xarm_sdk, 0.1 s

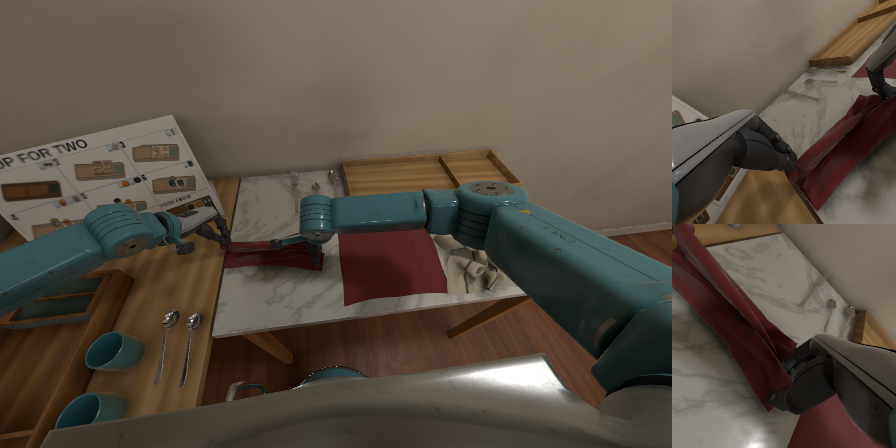R 431 6 860, -31 0 -95, 95 0 -31, 23, tips 15 28 125, 21 66 125, 4 66 125. L 479 235 923, 1 -18 -98, -97 25 -5, 0, tips 12 -42 125, 21 -50 125, 9 -54 127. Base. Camera 127 -9 1401, 60 -8 -79, -13 -99 0
right.set_servo_cartesian([430.9, 6.2, 860.4, -161.9, 0.2, 90.3])
right.set_gripper_position(204)
right.move_thumb(14.6, 28.0, 124.8)
right.move_index(21.2, 66.2, 125.4)
right.move_middle(3.9, 66.0, 125.1)
left.set_servo_cartesian([479.4, 234.6, 923.2, -177.0, -9.7, -104.9])
left.set_gripper_position(0)
left.move_thumb(12.4, -41.9, 125.5)
left.move_index(21.2, -49.6, 125.4)
left.move_middle(9.1, -53.7, 126.7)
base.move(0.0, 0.0, 0.0)

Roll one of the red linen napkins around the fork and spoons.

right.set_servo_cartesian([427.9, 5.7, 859.4, -161.7, 0.2, 90.3])
right.move_thumb(14.8, 28.1, 124.8)
right.move_index(20.2, 67.2, 125.4)
right.move_middle(3.9, 65.6, 125.1)
left.set_servo_cartesian([477.9, 234.2, 922.6, -177.1, -9.8, -104.9])
left.move_thumb(20.2, -83.3, 105.0)
left.move_index(18.6, -26.2, 113.2)
left.move_middle(4.6, -38.7, 118.3)
base.move(-0.2, 0.1, 0.0)
